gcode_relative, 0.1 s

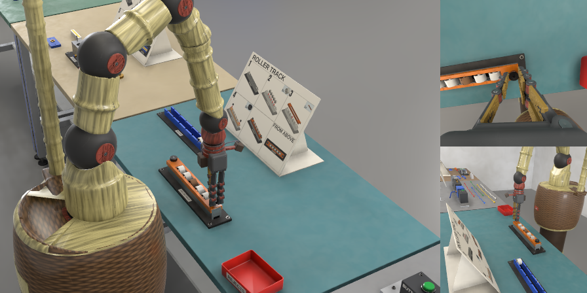R 424 143 87, 0 0 -100, -2 -100 0, 23. Camera -253 -1412 1372, 34 77 -55, 91 -41 0

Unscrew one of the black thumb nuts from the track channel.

G91 G1 X0.0 Y0.0 Z0.0 A0.0 B0.0 C0.0 S14.2
